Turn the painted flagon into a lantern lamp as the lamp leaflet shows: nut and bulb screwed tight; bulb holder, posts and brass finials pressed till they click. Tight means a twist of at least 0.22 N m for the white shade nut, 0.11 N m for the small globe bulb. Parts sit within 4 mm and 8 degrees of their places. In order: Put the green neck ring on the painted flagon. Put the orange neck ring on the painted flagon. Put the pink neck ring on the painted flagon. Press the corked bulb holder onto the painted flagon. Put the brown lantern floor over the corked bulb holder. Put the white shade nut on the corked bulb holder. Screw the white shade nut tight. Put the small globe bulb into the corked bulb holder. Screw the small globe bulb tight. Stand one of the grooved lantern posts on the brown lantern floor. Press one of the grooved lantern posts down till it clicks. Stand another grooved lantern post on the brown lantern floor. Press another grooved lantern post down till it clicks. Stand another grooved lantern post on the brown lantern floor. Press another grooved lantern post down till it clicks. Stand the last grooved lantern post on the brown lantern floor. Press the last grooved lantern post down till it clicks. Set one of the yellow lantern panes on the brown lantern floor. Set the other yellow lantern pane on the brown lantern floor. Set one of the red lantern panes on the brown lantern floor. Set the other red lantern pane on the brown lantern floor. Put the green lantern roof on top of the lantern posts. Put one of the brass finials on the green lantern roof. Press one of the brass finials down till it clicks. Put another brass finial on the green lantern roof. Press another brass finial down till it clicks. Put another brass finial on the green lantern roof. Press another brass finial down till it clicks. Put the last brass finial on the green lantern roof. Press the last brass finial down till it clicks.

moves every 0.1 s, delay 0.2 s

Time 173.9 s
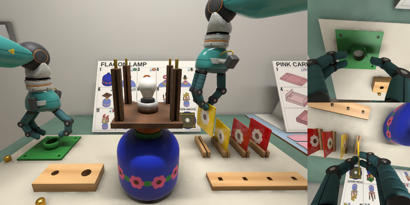C517 R538528350495600498404495472000t500492645i512507646m488507646e587471292 L422557352500600500600500501048t500534630i512468631m488468631e400485282 E500517

R484437494500466500500e482469502
R476440490500465499500e476470502
R467445486500466499500e470471502
R460453484499467499500
R453459481500468500500e462472498
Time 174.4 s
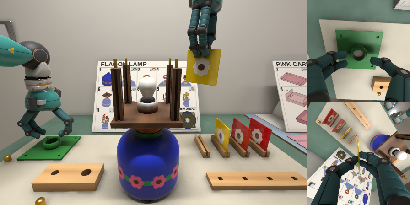C517 R530493346497600496439495421000t500492645i512507646m488507646e580453292 L422556352500600500600500501048t500534630i512468631m488468631e400485282 E500517

R448468479500470500500e461475495
R450480479500474500500e463484496
R456493481500478500500
R472501488500485500500
R486507495500492500500
